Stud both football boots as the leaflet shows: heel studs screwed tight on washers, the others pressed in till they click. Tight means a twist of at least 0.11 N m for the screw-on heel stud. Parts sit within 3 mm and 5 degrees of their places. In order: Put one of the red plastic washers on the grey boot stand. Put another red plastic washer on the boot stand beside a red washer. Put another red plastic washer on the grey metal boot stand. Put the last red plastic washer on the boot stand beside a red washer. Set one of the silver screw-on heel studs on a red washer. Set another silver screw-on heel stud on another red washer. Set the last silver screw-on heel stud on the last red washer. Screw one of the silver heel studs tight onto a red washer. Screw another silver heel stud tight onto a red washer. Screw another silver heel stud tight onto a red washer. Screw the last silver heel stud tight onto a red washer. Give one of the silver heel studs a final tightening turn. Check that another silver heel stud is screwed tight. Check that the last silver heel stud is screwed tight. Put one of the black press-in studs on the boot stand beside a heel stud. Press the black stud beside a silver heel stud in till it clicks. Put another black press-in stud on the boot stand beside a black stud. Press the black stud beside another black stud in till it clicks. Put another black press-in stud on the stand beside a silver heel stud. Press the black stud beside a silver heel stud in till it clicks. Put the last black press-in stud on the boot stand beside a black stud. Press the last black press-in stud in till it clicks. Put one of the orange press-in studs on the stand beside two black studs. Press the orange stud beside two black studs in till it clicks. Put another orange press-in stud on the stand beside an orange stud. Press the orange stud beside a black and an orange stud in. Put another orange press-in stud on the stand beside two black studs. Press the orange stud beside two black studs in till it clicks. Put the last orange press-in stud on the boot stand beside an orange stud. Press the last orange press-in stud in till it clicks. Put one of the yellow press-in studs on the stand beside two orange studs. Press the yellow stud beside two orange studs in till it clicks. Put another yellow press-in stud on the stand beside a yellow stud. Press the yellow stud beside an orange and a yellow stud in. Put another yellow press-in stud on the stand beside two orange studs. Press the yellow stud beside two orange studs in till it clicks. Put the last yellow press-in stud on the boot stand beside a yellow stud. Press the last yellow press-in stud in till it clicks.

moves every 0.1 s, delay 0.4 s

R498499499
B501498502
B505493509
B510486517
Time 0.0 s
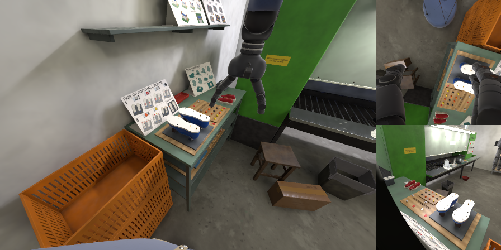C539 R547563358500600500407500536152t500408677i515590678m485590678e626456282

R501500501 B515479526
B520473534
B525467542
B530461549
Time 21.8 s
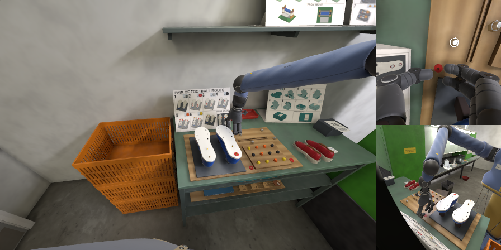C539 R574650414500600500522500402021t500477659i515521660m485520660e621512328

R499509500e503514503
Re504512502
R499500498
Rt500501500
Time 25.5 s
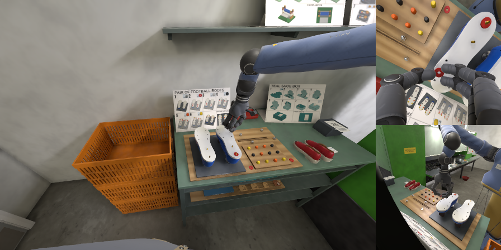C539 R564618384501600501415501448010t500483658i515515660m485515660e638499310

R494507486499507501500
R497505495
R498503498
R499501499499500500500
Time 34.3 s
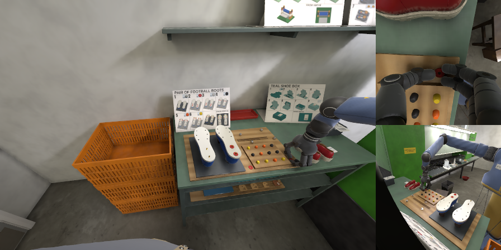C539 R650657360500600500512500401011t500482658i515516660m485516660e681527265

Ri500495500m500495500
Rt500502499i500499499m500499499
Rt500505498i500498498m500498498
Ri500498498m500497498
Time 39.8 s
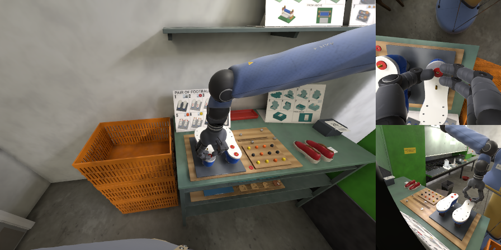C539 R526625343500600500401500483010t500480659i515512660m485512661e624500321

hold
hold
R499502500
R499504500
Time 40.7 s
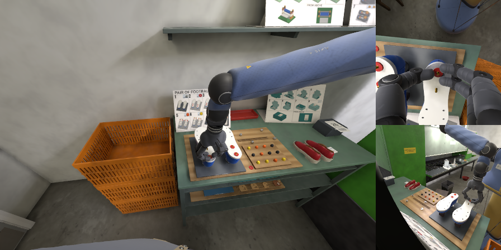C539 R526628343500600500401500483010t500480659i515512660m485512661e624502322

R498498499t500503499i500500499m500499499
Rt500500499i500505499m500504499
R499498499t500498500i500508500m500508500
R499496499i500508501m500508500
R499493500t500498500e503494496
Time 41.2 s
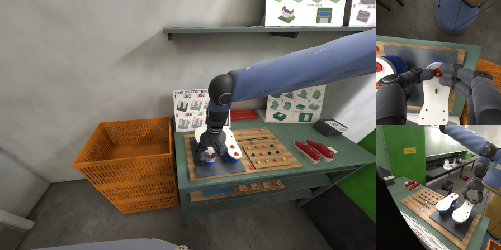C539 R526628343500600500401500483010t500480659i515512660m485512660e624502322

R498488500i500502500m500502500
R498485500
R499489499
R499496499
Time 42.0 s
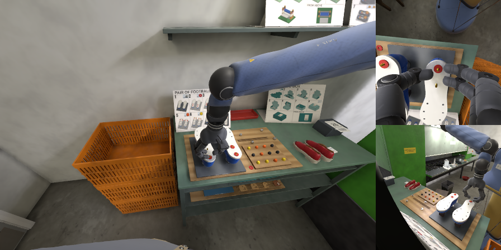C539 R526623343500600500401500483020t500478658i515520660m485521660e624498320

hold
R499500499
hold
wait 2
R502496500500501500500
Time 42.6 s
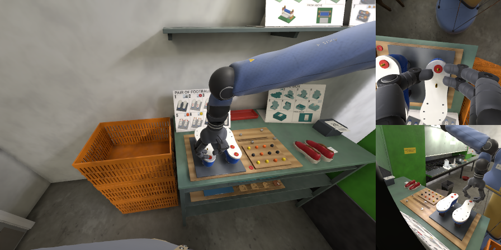C539 R526623343500600500401500483020t500478658i515520660m485521660e624498320

R509493500500503500500
R523493500500509500500
R536496500500515500500
R548497501500520500500e542504470
R553498501500524500500e544505465
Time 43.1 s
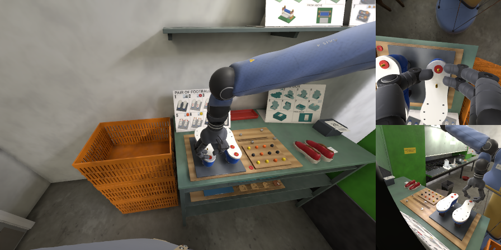C539 R527623343500600500401500484020t500478658i515520660m485521660e625498319

R555498501500526499500e543507464
R555499501500527499500e536498461
R554498501500529499500e531489459
R553500501500529499500e530497462
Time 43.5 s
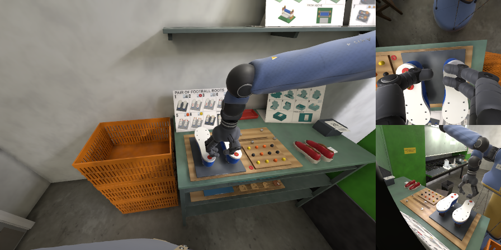C539 R541621344499600500400500504020t500478658i515520660m485521660e638499310

R549510501500529499500e530513470
R543523501500528499500e527524479
R529538501500527499500e519531494
R515548500500525499500e513535505
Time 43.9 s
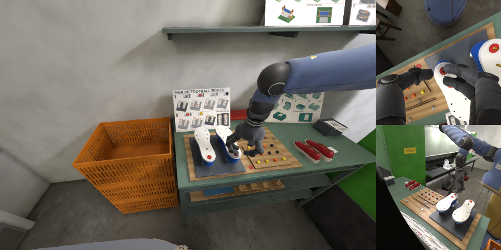C539 R565621345499600500410499543020t500478658i515520660m485521660e653498294

R505548500500521499500e507534511
R501541499501516499500e504530510
R498528499501510499500e503522507
R498516499501505500500e502514503
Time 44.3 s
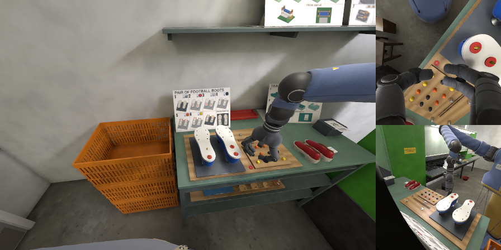C539 R583631346499600499435500576020t500478658i515520660m485521660e664506285

R499507499501502500500
R499502499
hold
hold
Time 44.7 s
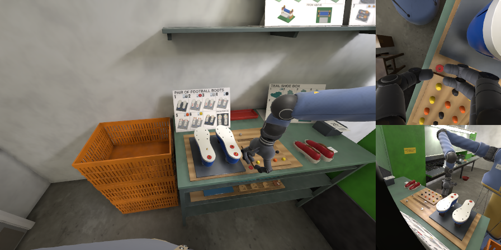C539 R585649345500600499456501590020t500478658i515520660m485521660e666518289

hold
R498493499t500492500i500508500m500508500
R499485499500498500500t500485502i500517503m500516503
R499473499501490500500t500482508i500519509m500519509
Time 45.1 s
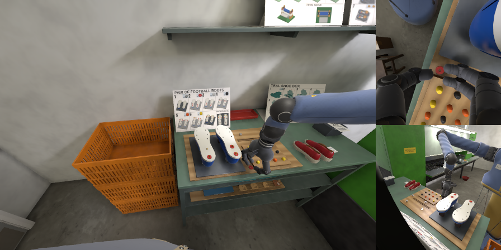C539 R585651346500600500458500591020t500478658i515520660m485521660e666519290

R499463499503480501500t500486508
R499458499503471503500t500493506e509478474
R500458499503466504500e509480472
R499460499503464504500e509483472
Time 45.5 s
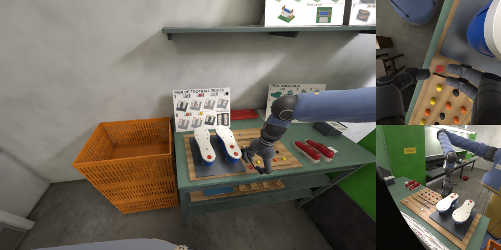C539 R585647345500600500455500590039t500468660i515530662m485530662e666517289

R499463499503464504500t500500501e509486473
R499464499502464505500e508487475
R499464498501464505500e506489479
R499465497501464505500e504489482
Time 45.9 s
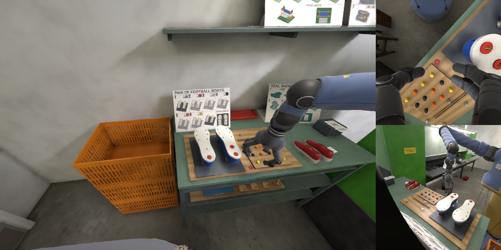C539 R586630345494600504421493562060t500458667i515540669m485541669e669508279

R499469494500464506500e502490485
R499485488499464506500e501495491
R498504483498464505500e500501500
R498520487497464505500e497507513
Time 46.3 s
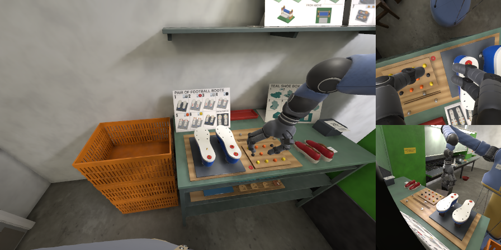C539 R585615345485599502402485512060t500458668i515540669m485541669e672502269

R498529494497464504500e492509525
R498534499497464504500e486508534
R497535499496464504500e482506539
R498537499496464503500e477506543
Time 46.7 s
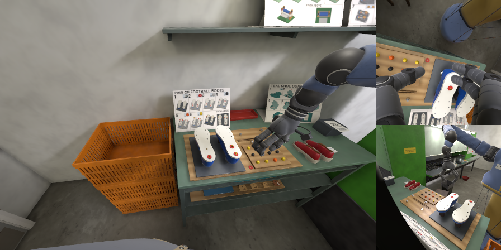C539 R585611340479597491411477460060t500458668i515540669m485541669e672499265

R498538499496465502500e473506545
R498535499496469501500e472507543
R498530500497475500500e475506536
R498521500498484500500
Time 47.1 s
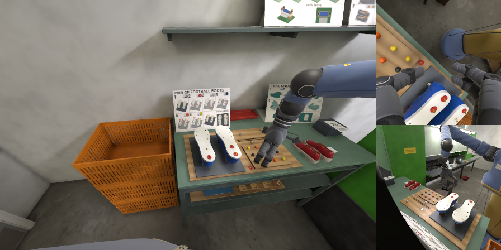C539 R585627338482595474446468422060t500458668i515540669m485541669e666501278

R498513499499492500500
R499505499
R499501499501499499500
hold
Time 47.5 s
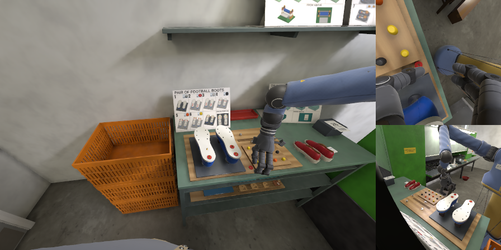C539 R585641338493593463483463409060t500458668i515540669m485541669e655503296

R498499500
hold
hold
hold
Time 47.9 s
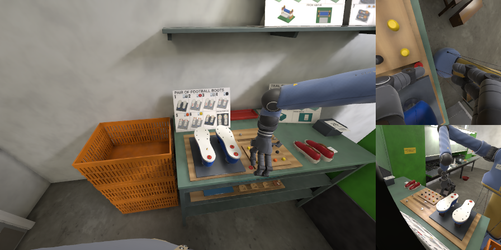C539 R585644338495593463487462408060t500458668i515540669m485541669e652505300

R500506498500494500500
R500513498500489500500
R500515499500492500500
R499512500
R499507499
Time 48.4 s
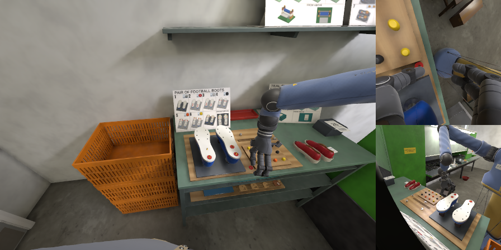C539 R585644338495593463487463408060t500458668i515540669m485541669e652505300

R499504498
R498503498t500496501
R496503498
R494502498t500494502
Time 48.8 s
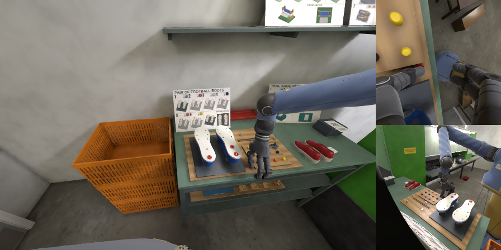C539 R586650337499593462497462407058t500460667i515540669m485541669e650507303

R492501497t500493503
R492501497t500492503
R494501497t500491503
R496502498t500491503
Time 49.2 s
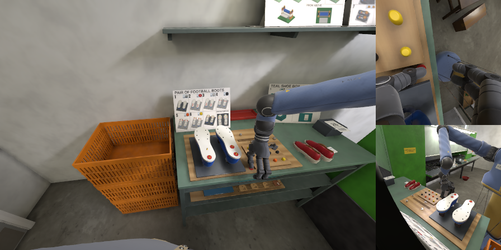C539 R585650338499593463496463407056t500462666i515540669m485541669e650508304

hold
R498499499t500491504
R499496499t500490504
R499491499e498494499
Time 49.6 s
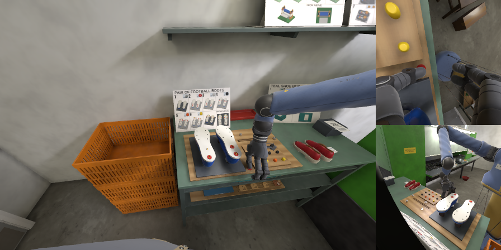C539 R583650337499593463496463407057t500461666i515540669m485541669e650508304

R499487499t500492502e497491498
R498489499t500498500
Rt500505498
Rt500507498
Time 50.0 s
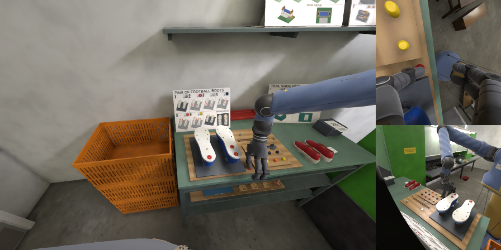C539 R583649337499593463496463407060t500458668i515540669m485541669e650508304

hold
R499498500t500505497i500496494m500496494
R499494501502499500500t500513491i500488491m500488491
R499491504505497500500m500488492
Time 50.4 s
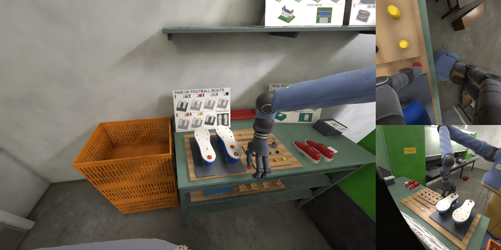C539 R583646336499593463496463407066t500452669i515540669m485541669e649505303

R500493511511494500500i500490496m500490496
R500499517517491500500i500493499m500493499
R500508517521489501500t500502499m500494499e520507482
R500514514521488502500t500502500i500495500m500494500e530526480
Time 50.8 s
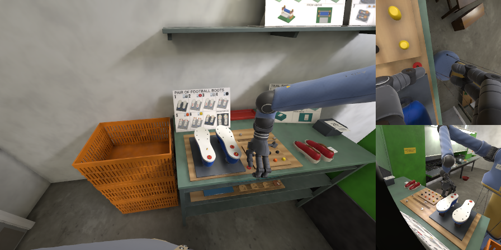C539 R583645337499593463497463407052t500461665i515535664m485536664e649504302

R500514508516492501500t500503500i500496500e527528484
R500511503509496501500t500505500m500497500
R498506500t500503499i500500499m500500499
Rt500504499i500499499m500499499
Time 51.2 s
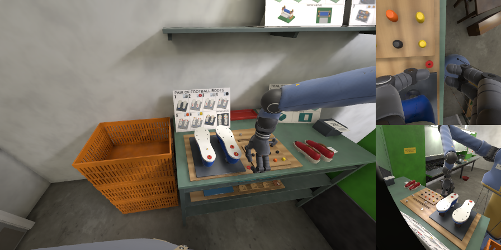C539 R583646344501599484509484402033t500470659i515525660m485525660e654503297

Rt500499500
Rt500501500i500498500m500498500
Rt500503501i500499501m500500501
Rt500502500i500499500m500499500
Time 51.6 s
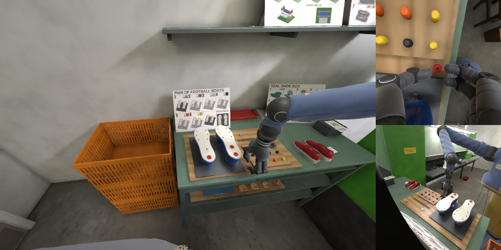C539 R583651346500600499517499401025t500474658i515521660m485521660e660510293

Rt500502500m500501500
Rt500501500
R498500500
R498508501i500501500
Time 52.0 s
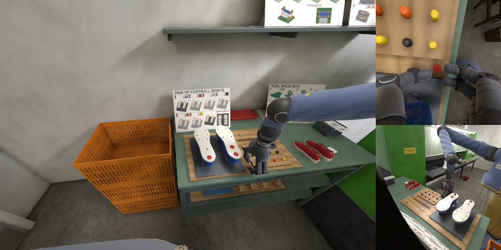C539 R583651346500600500517500401022t500476658i515520660m485520660e661511293

R498515502
R499515502
R499509502
R499503500501500500500
Ri500500501
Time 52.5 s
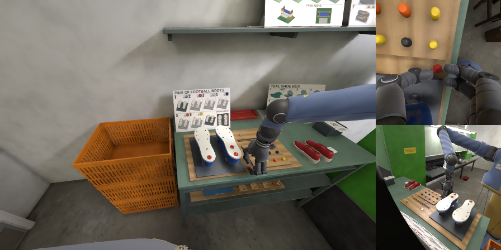C539 R583654347500600499517499401020t500478659i515520660m485521660e660512294

Rm500500501
Rt500503501i500497501m500497501
Rt500504501i500496501m500496501
Rt500504500i500495500m500495500
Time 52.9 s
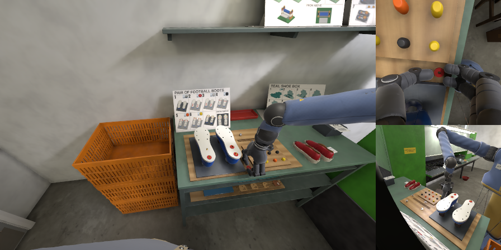C539 R583657347500600500517500401020t500478658i515521659m485521659e660515296

R498501499t500504500i500495500m500495500
Rt500503500i500495500m500495500
Rt500503500i500496500m500496500
Rt500499500i500499500m500499500
Rt500501499i500499499m500499499
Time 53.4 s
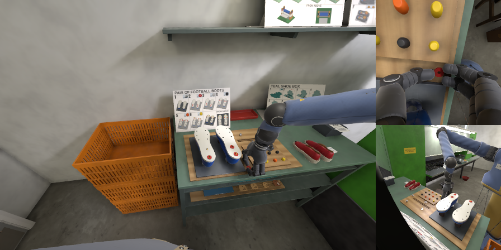C539 R583657347500600500517500401013t500482658i515517660m485517660e660515296

hold
Rt500503499i500498499m500498499
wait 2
R499496499500501500500
R499490499500502500500
R498482499500505500500
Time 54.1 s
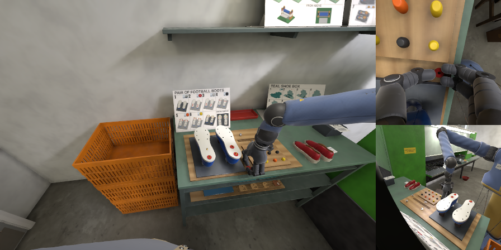C539 R583657347500600500517500401010t500483658i515515659m485515660e660515296

R497474500500510500500e499485492
R496463500500516499500e498478490
R493454500500521499500e498476488
R487450502500525500500e496475490
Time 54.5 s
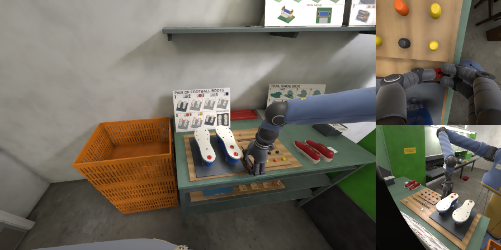C539 R583654347500600500515500401010t500483659i515515660m485515660e661514295

R482451504499527500500e491476496
R472457506499529500500e484479506
R462467507499530500500e479485516
R454481509499530500500e474493526
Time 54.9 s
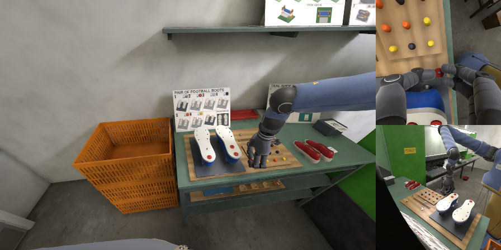C539 R581638347500600501489501401010t500483659i515515660m485515660e660505290

R450492510500531500500e470499532
R448498510500531500500e468503535
R448498510500530500500e468505534
R448499509500528500500e466507534
